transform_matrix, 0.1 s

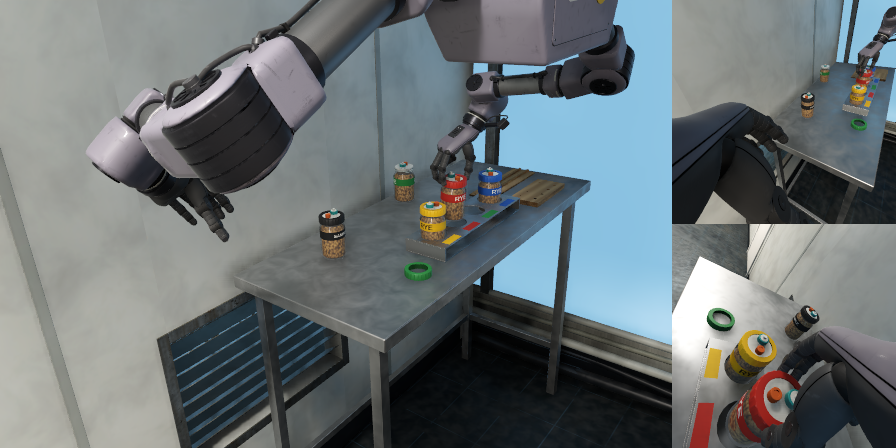R 369 -428 166, 2 1 -100, 49 87 1, 57, tips 12 11 124, 24 83 125, 5 84 125, -12 43 56, -28 40 51. L 352 331 321, -30 -40 -87, -77 63 -2, 86, tips 15 4 124, 25 -97 126, 5 -97 126, -15 -98 122, -38 -95 107. Base. Camera -401 861 687, 63 -67 -39, -75 -66 -7
right matrix: -0.870 0.493 0.018 0.369 0.493 0.870 0.006 -0.428 -0.013 0.014 -1.000 0.166; gripper: 0.057; thumb: 0.012 0.011 0.124; index: 0.024 0.083 0.125; middle: 0.005 0.084 0.125; ring: -0.012 0.043 0.056; little: -0.028 0.040 0.051
left matrix: -0.557 -0.774 -0.302 0.352 -0.663 0.633 -0.399 0.331 0.500 -0.022 -0.866 0.321; gripper: 0.086; thumb: 0.015 0.004 0.124; index: 0.025 -0.097 0.126; middle: 0.005 -0.097 0.126; ring: -0.015 -0.098 0.122; little: -0.038 -0.095 0.107
base: 0.000 0.000 0.000

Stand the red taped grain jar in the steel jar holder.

right matrix: -0.870 0.493 0.018 0.369 0.493 0.870 0.002 -0.428 -0.015 0.011 -1.000 0.164; gripper: 0.042; thumb: 0.017 0.055 0.111; index: 0.022 0.061 0.121; middle: 0.005 0.062 0.118; little: -0.027 0.039 0.051
left matrix: -0.557 -0.774 -0.301 0.352 -0.664 0.633 -0.398 0.331 0.499 -0.022 -0.866 0.321; gripper: 0.087; thumb: 0.015 0.005 0.124; index: 0.025 -0.098 0.126; ring: -0.016 -0.098 0.122
